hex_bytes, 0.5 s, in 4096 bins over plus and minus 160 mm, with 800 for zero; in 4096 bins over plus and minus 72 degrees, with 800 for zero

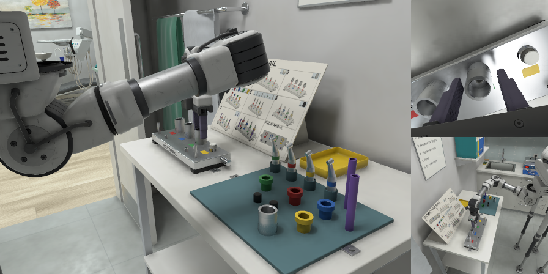R -29 305 956, -1 100 0, 33 0 -95, 48. Base. Camera 370, -1 32 95, 100 5 0

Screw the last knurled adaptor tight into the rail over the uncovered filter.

7FC80B6EE8008008008EE800800800
